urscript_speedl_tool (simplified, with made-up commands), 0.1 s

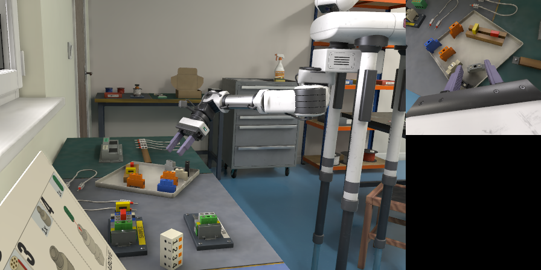R -81 314 1205, -55 68 -49, -66 0 75, 49. Base. Camera 396, 1 21 98, 100 -3 0

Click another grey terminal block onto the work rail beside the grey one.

speedl(in_tool([-0.044, 0.004, 0.084, 0.00, 0.00, 0.00]), a=5)
rq_move(140)
set_base([0.000, 0.000, 0.00])
